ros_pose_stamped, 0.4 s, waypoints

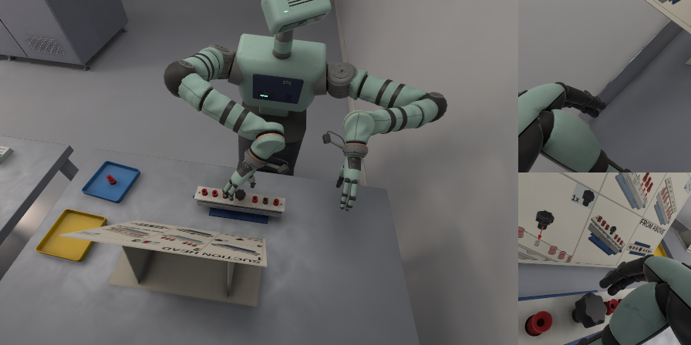R 553 -65 967, -1 0 -100, 64 -77 0, 68, tips 13 -1 105, 20 78 105, 6 80 105. L 559 226 1031, 37 -2 -93, -93 0 -37, 81, tips 13 10 103, 20 -89 104, 5 -89 105. Base. Camera 936 2 1611, -58 -3 -81, -12 99 6
right_pose: {position: {x: 0.5533, y: -0.0650, z: 0.9670}, orientation: {x: -0.940, y: -0.341, z: 0.003, w: 0.001}}
right_gripper: {position: 0.0677}
right_thumb: {thumb_x: 0.0129, thumb_y: -0.0015, thumb_z: 0.1049}
right_index: {index_x: 0.0198, index_y: 0.0781, index_z: 0.1051}
right_middle: {middle_x: 0.0056, middle_y: 0.0797, middle_z: 0.1055}
left_pose: {position: {x: 0.5585, y: 0.2259, z: 1.0308}, orientation: {x: -0.694, y: 0.695, z: -0.139, w: 0.128}}
left_gripper: {position: 0.0806}
left_thumb: {thumb_x: 0.0127, thumb_y: 0.0104, thumb_z: 0.1033}
left_index: {index_x: 0.0199, index_y: -0.0889, index_z: 0.1043}
left_middle: {middle_x: 0.0054, middle_y: -0.0894, middle_z: 0.1053}
base: {forward: 0.0000, left: 0.0000, turn_left: 0.000}

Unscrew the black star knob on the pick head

right_pose: {position: {x: 0.5579, y: -0.0669, z: 0.9584}, orientation: {x: -0.897, y: -0.443, z: 0.001, w: 0.000}}
right_gripper: {position: 0.0353}
right_thumb: {thumb_x: 0.0130, thumb_y: 0.0140, thumb_z: 0.1045}
right_index: {index_x: 0.0199, index_y: 0.0579, index_z: 0.1052}
right_middle: {middle_x: 0.0056, middle_y: 0.0599, middle_z: 0.1050}
left_pose: {position: {x: 0.5585, y: 0.2250, z: 1.0310}, orientation: {x: -0.694, y: 0.695, z: -0.138, w: 0.128}}
left_thumb: {thumb_x: 0.0127, thumb_y: 0.0102, thumb_z: 0.1033}
left_index: {index_x: 0.0194, index_y: -0.0890, index_z: 0.1043}
left_middle: {middle_x: 0.0049, middle_y: -0.0895, middle_z: 0.1053}
base: {forward: 0.0000, left: 0.0002, turn_left: 0.000}
